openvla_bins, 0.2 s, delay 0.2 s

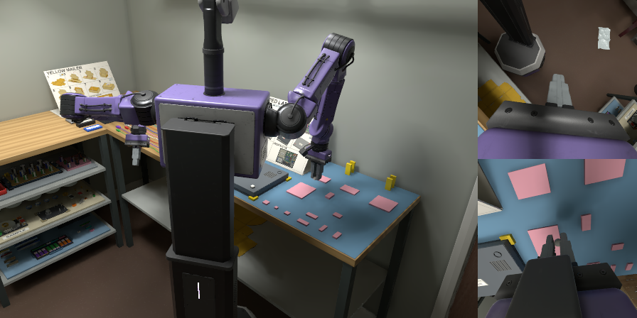R 320 69 1579, 0 90 45, 72 31 -62, 15. L -445 17 1648, -5 99 -13, -100 -5 6, 0. Base. Camera 840, 1 -89 -45

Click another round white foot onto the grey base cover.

94 119 149 128 128 128 20 128 128 128 128 128 128 0 128 128 128
